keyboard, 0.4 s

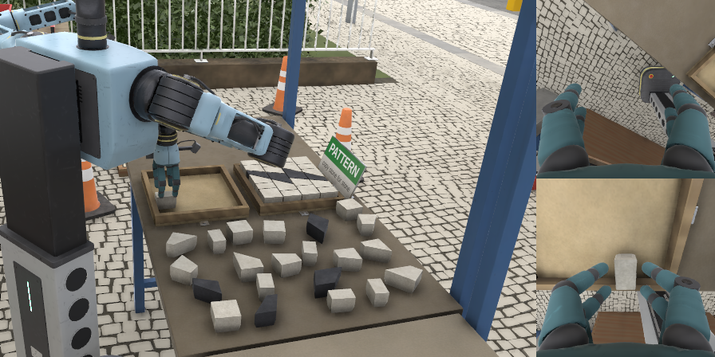R -224 740 1433, 0 100 0, 33 0 -95, 43, tips 19 -30 131, 19 29 131, -19 29 131, -19 -29 131. L -500 556 1769, 0 100 0, 80 0 -60, 112, tips 19 66 131, 19 -66 131, -19 -66 131, -19 66 131. Base. Camera 1646, 3 44 90, 100 -7 0

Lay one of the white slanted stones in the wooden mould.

R> d98 r3 s8 e1 z29 thumb 0 -2 0 index 0 2 0 middle 0 2 0 ring 0 -2 0
